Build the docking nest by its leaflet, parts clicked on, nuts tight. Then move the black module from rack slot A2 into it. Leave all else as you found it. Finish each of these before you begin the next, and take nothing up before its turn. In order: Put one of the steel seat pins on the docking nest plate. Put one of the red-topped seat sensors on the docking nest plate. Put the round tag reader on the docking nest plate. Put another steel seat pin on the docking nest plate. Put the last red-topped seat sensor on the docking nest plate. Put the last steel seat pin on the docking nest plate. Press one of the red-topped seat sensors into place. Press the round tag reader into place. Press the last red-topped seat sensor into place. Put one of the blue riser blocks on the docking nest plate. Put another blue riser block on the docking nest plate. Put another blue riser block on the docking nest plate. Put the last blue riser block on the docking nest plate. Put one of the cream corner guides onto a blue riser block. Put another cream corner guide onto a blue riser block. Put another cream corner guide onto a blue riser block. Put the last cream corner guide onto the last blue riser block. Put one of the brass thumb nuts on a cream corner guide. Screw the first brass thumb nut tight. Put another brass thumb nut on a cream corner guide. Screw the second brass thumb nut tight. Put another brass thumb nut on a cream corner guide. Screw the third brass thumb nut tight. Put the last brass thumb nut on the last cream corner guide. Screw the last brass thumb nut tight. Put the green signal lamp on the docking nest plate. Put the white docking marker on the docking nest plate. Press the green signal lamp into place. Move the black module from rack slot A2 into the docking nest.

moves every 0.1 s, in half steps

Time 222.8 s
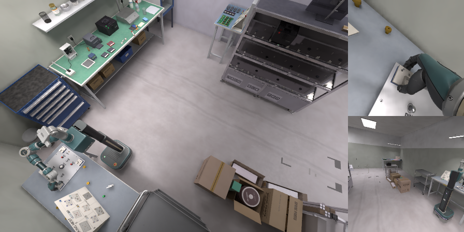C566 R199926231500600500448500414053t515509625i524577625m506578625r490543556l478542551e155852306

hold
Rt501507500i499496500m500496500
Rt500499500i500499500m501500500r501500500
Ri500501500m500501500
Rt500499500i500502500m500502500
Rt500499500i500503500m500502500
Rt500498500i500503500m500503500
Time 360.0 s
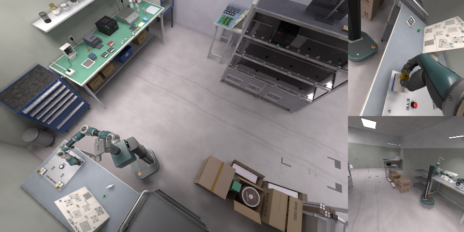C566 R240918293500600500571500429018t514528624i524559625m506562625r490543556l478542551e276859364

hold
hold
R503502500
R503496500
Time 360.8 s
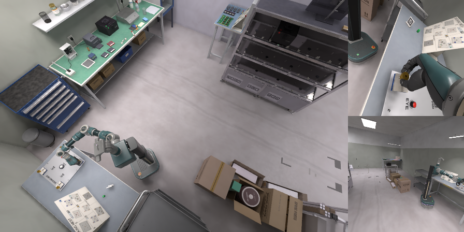C566 R240916294500600500571500429018t514528624i524559626m506563625r490543556l478542551e276859364

hold
hold
R504502501493500507500
R509504502486500512500
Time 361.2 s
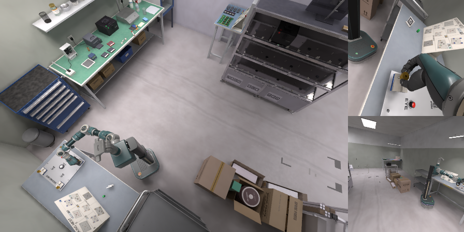C566 R240916293499600499571500429018t514528624i524559626m506563625r490543556l478542551e277859365

R509502505488500511500i498492497m500496499
hold
R503498497499500501500
R503500497
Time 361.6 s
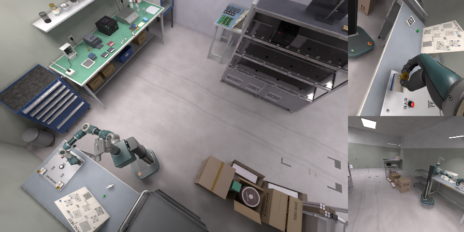C566 R240917294494600493571500429018t514528624i523559625m506563625r490543556l478542551e278859369

hold
hold
hold
R504498501
hold
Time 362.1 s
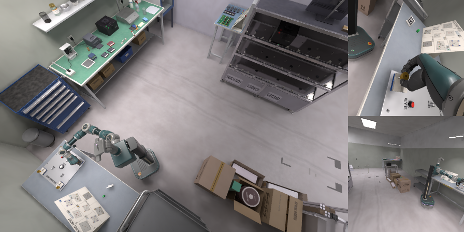C566 R240917294494600493571500429018t514528624i523559625m506563625r490543556l478542551e278859369

hold
hold
R503500500499500501500
R504502501496500502500
R504504501
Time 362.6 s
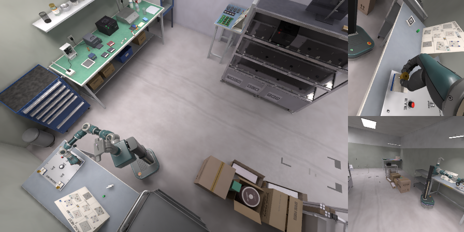C566 R241917294494599492571499430018t514528624i523559625m506563625r490543556l478542551e279860370

R503508500
R503512497
R504512498
hold
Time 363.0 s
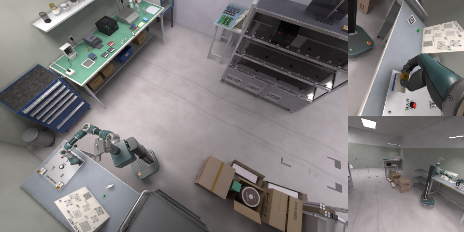C566 R241919294493599491571499429018t514528624i523559625m506563625r490543556l478542551e279861370

hold
R503502500
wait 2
Rt501506499i500496499m500498500
Rt501500500i500499500m500499500
Rt500499500i500501500m500501500
Rt500499500i499502500m500502500
Rt500498500i500503500m500503500
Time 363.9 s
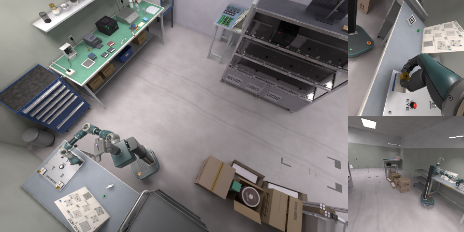C566 R241920294494599492571499429021t514526625i523560626m506564626r490543556l478542551e279861370

Rt500497500i500503500m500503500
Rt500492500i500512500m500508500r500500503l500499502
Rt501491500i500514500m500511500r500499504l501497503
Rt501494500r501497505l501498505
